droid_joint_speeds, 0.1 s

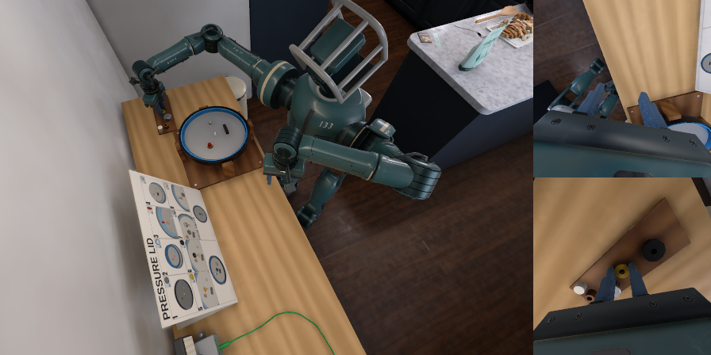R joints -17 103 11 80 -76 86 -131, 387 -588 27, 1 0 -100, -83 -55 0, 24. L joints 139 27 -108 102 -47 89 -77, 371 79 194, 0 0 -100, 58 -82 0, 60. Torso joints 259. Base. Camera 685 273 901, -37 -30 -88, -67 74 3

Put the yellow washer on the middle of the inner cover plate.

[0.21, 0.12, 0.03, -0.06, 0.08, 0.26, -0.02, 1.00, 0.00, 0.01, 0.00, 0.01, 0.00, 0.00, 0.00, 0.45, 0.001, 0.000, 0.000, 0.00]
